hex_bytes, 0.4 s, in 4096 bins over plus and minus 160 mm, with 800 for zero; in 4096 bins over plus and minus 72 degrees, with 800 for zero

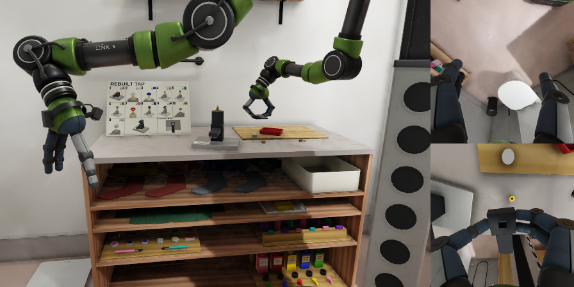R 199 224 1378, 1 100 -1, 97 -1 23, 35, tips 0 -26 128, 12 26 130, -12 26 130. L -293 215 595, 0 100 0, 81 0 -58, 126, tips 0 75 145, 12 -74 147, -12 -74 147. Base. Camera 344, 0 24 97, 100 -1 0

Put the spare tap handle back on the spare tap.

8153CD5EC7FA7F1921D70800800800800800800800800800800800800800800800000800800800800800800800800800800800800
